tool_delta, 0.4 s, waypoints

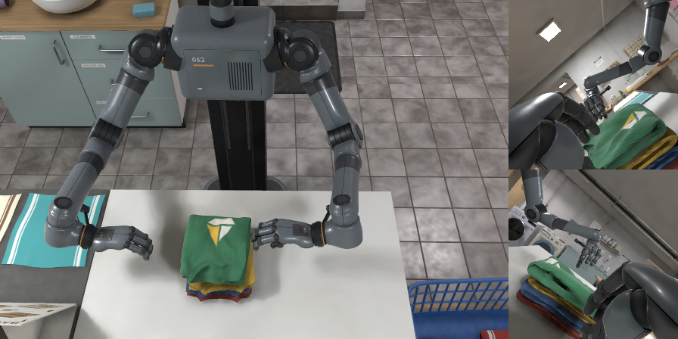R -334 1173 629, 56 82 -5, 82 -57 -8, 10, tips 16 33 123, 25 60 125, 6 60 124, -14 61 121. L -3 1156 637, -64 77 1, 77 64 -3, 43, tips 17 -17 124, 26 -77 125, 6 -77 125, -15 -78 121. Base. Camera 1284, -2 80 60, 100 3 0

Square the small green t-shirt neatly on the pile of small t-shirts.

R500500500500500500501t500500500i500501500m500500500r500500500 L515464565500500500501t500500500i500500500m500500500r500500500
